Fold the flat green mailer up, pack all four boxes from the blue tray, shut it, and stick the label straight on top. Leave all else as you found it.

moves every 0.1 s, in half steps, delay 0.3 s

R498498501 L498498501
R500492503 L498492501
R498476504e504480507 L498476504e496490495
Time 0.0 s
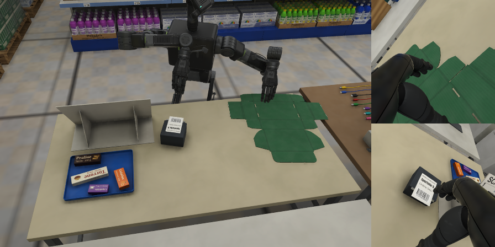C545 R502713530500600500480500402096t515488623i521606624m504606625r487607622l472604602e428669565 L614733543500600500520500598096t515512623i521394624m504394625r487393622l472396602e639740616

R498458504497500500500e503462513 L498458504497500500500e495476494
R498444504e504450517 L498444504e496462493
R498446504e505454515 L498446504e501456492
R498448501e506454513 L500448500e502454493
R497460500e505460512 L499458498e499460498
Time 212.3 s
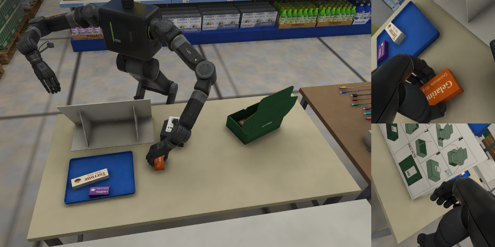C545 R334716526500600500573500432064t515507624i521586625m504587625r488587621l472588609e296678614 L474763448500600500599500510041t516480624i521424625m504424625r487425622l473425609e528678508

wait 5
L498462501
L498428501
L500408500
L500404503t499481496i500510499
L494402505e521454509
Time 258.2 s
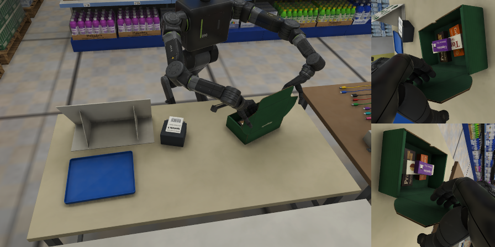C545 R582721475556576466530520593064t515507624i521586625m504587625r488587621l472588609e492685517 L641721511506576435597480486064t515493625i521414626m504414625r487413621l472411609e649670612

R497500521500538500500 L483500511500460500500
R500500521500538500500 L481498511500460500500
R500498524500538500500 L478498511500462500500e509464513
R502498527500538500500 L474498509500462500500t502499500
R506498529500540500500l499501500 L471496509500462500500t502498500
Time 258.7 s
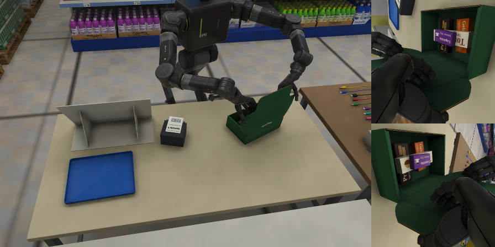C545 R580721479540576449559521578065t514506624i521586625m504587625r488587621l473589609e481689517 L638721515529576441596479520065t514494624i521414626m504414625r488413621l473411609e654666622

R512498532500540500500 L464496504500460500500
R520498536500538500500t502502500 L457498499500460500500
R527496538500534500500t502503500 L452498493500466500500t502497500
R534496537499528498500 L453496488500472500500
R537496531499522498500 L456496482500478500500e479500460
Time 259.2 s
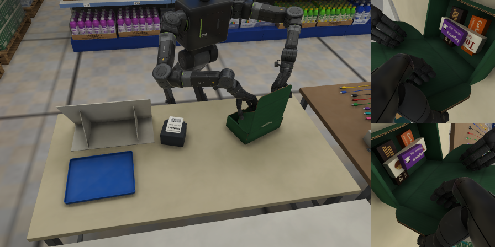C545 R581721486521576438582521553066t515505624i521586625m504587625r488587621l473589609e479690518 L631721517547576454583479551066t515494624i521414626m504414625r487413621l473411609e653657620

R535496525500516500500t500504501 L463494481500482500500t500497500e480498464
R505480522500510503500 L478478505
R470460520498506501500l499500500 L496460535500494500500
R459442519500508500500 L502444546499492498500
R466440519500514500500t499502500 L500440537499486498500t499498501
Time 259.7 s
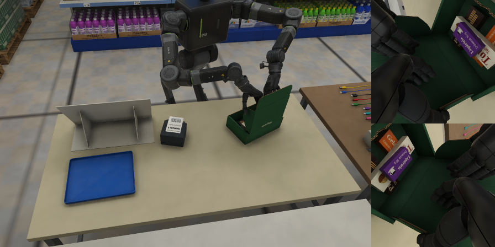C545 R588720493509576435590521538064t516508625i521586625m504587625r488587621l472589609e487692519 L622720514554576463573479565064t516493624i521414626m504414625r487413621l473411609e650656612

R481458508t499500499 L500458521502488499500t499499500
R493484501t499498499 Lt499501500
Rl501500500 Lt500502500
R500500500500502500500
Lt500501500
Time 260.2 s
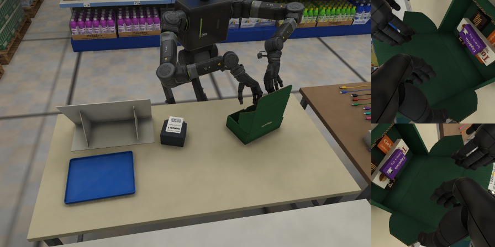C545 R581709496505575435593521531062t515509624i521586625m504587625r488587621l472589609e483688517 L622709522557576468568479570062t515491624i521414626m504414625r487413621l472411609e652651618

R498496504500500500500
hold
R498498501t500503500i500497500m500498500r500498500l500498500 L497494503498498501500t500498500i500501500m500502500r500502500l500503500
R497510508500502487500t500509500i500492500m500492500r500492500l500493500 L486478499498488510500t500495500i500504500m500505500r500505500l500506500
R493522519499504472500t500507500m500492500r500492500l499492500 L472456498498478520500m500505500r500505500
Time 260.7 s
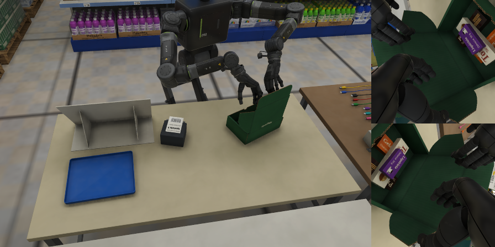C545 R581709496505576435593521531064t515507624i521586625m504587625r488587621l473589609e484688517 L622709522557576468568479570064t515493624i521414626m504414625r487413621l472411609e652651618

R491528526500506463500t501511500i500495500m500497500r500494500 L465444499498472523500t500496500i500504500m500505500r500505500l500504500e489478483
R489528528499506462500t500500501i500499500m500498500r500499500l499500500 L462442498500470524500i500501500m500501500e487476482
R491530526499506462500t500503500i500496500m500495500r500496500l500496500 L465444499498468525500t500486498i500507499m500504499r500502500e487480482
R495530525499506462500t500511498i500493499m500495499 L469444495498468525500t500498500i500503500m500501500e489482483
R498530525500506463500t500501500i500499500m500498500r500499500l500499500e458554546 L476450487498470525500t500490499i500507500m500504500e486482480
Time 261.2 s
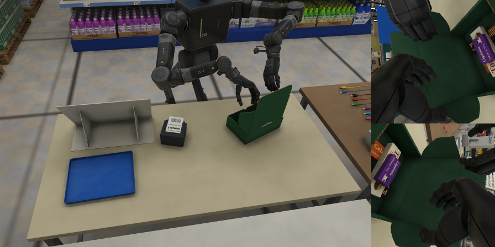C545 R580715501519573434596499527046t515518624i521578625m504580625r488579621l472581609e473698522 L615700522550583476556490582053t515487625i521418626m504420625r487420621l473418609e651647615

R498528525500506463500t500505500i500497500m500497500r500499500l500499500 L482454476498470525500t500505500i500499500m500499500
R500526524499506464500t500496501i500501501m500499501 L489460465498470525500t500504500m500499500
R504522520497506463500m500499500 L494462456497470524500
R512520514499506462500i500501500 L500470448498470523500
R518518508499506462500 L503470442498470525500
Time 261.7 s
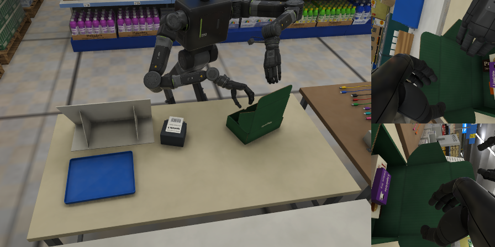C545 R580722507539564433592466521036t515522624i521574625m504574625r488576621l472577609e463713536 L609688517534593487531502595046t515483624i521423625m504421625r487420621l473419609e647643610

R524512503499506464500 L503472442498470525500
R530510501499508464500 L504472444497468524500
R533506495499508462500 L506476445497470524500
R535504491499506464500 L504482446497470524500e466498466
R546492477498504473500 L503504442498474520500e458504457
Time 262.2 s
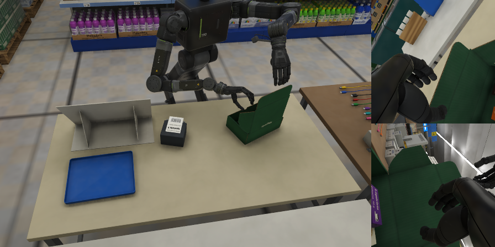C545 R586726508554548431576438517039t515520625i521574625m504574625r488575621l472577609e467731557 L609681502515599492503508600048t515485624i521422625m504421625r487420621l473419609e639643599

R553480460500504484500 L502528435502480512500
R540480466499502493500 L501558431505486506500
L501578439507492502500
L487556485499496496500
L469516537488500489500
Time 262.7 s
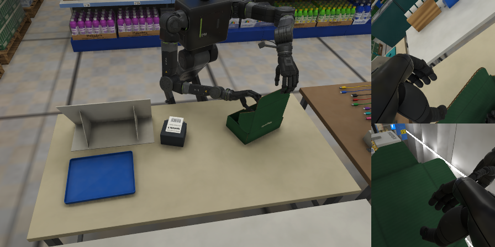C545 R597724501560536429563423514039t515520625i521574625m504574625r488575621l472577609e484736566 L610685485501600495481505598048t515485624i521422625m504421625r487420621l473419609e627647587

L462494569480500486500e561480550
R501496504500500500500 L461498575478500487500
R501498502 L467508560485500492500
R499500498 L473514542t500502500
R499504496 L478522532500500500500t500504501
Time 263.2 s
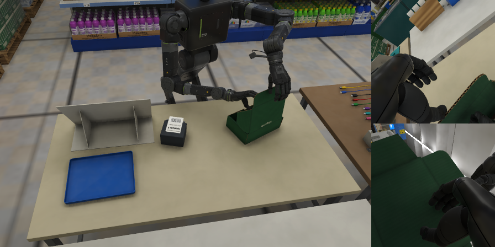C545 R597724502560536429563423514039t515520625i521574625m504574625r488575621l472577609e484736566 L604692492510598485480516597048t515484624i521422625m504421625r487420621l473419609e633648592

R500506494 L479528531t501505501
R502512493r499502501 L482536528t502507501
R502520493r499502502 L485540523t502509501e505516503
R503528492 L490544516t503510501e505518503
R505534490r499503502 L492546509t503511501e504522502
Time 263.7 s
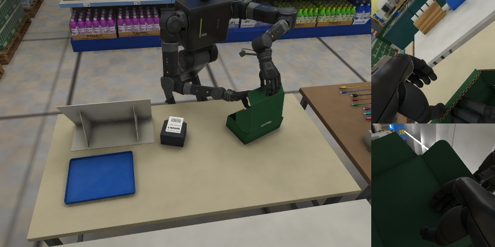C545 R597725502560535428562423515039t515520625i521574625m504574625r488574621l472577609e485736567 L598697500511598482480520596044t513480624i521422625m504421625r487420621l473419609e637650595

R505536490503502503500 L495546504t503511501e502524499
R505532490504504505500r499504501 L498542501e497518497
R492536506512508508500e502504524 L502538496t502508500
R476540534519512510500 L505532493
R457534563529512512500r500501500 L506542492
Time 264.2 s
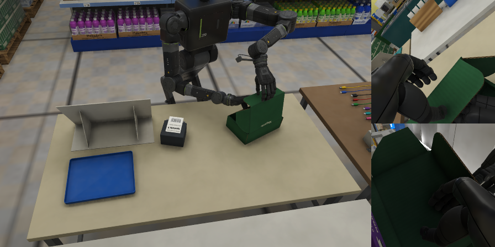C545 R598733500559537428563424513039t515520625i521574625m504574625r487575622l472577609e487737570 L597707503511598483480519596051t515487625i521422625m504421625r487420621l473419609e637654595

R445498581532508512500r501499499 L510534487t500499500
R433480578533504511500r501498499 L510538487t499497500
R425472564533502511500 L508540488t499495500
R426462521532500510500 L502506496t499495500e499502498
R430448473528496511500 L495460510t499495500e505470506
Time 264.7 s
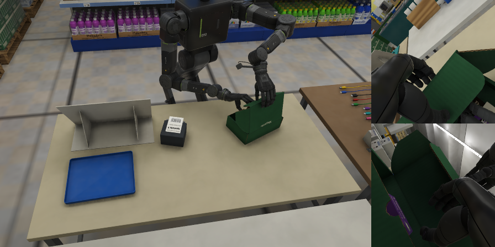C545 R586738515549559435571430490040t515520625i521575625m504574625r488576622l473577609e476740581 L598715500511598483480519596056t517492625i521422625m504421625r487420621l473419609e636659594

R434436441523492512500 L496420517t500493500i500505500m500502500r500505500l500505500e512448514
R436434428522490510500 L501400523t499492500r500506500l500506500
R442438423522490510500 L529418531497508500500t500492499i500508500m500503500r500506500l500506500
R448436418522490510500e451408387 L570444532493518504500t499502500i500498500m500499500r500496500l500496500
R459440412523490512500 L602466534491522505500r500495500
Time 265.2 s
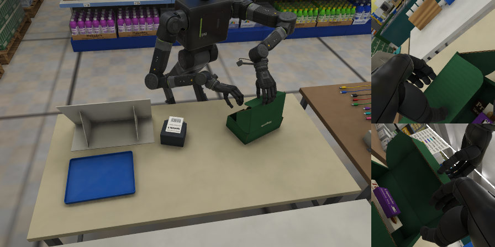C545 R568726509544577453578442478040t515520625i521575625m504574625r488575621l473577609e457728559 L598704502511598483480519596046t516483625i521424625m504422625r487424621l473423609e638652596

R476456431521494509500 L586480527493518504500
R489474465 L543488513496510501500
R496494495503498500500 L507498505498504501500
hold
hold
